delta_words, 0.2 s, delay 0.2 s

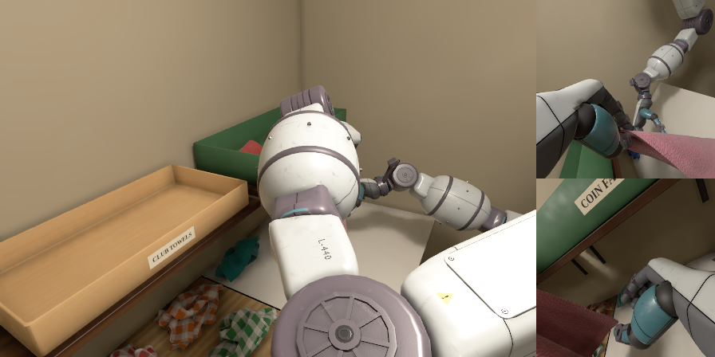R 168 532 912, -63 40 -66, -72 1 69, 40, tips 21 28 153, 30 89 154, 6 89 154. L 141 332 781, -12 87 47, -77 22 -60, 0, tips 23 -49 152, 30 -68 154, 6 -67 153. Base. Camera 1518, -2 41 91, 100 5 0

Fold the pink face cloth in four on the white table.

R right 0 open 1t500500500i500500500m500500500 L right 0 tipaway 0t500492497i499508497m500500499 B500500500
